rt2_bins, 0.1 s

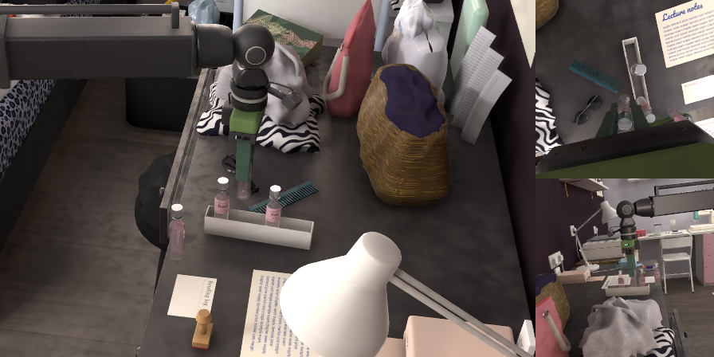R 110 -791 115, 0 0 -100, -97 24 -1, 25. Camera -1209 -650 1082, 80 -11 -60, -9 -99 7

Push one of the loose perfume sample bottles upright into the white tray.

0 121 128 128 128 128 128 254
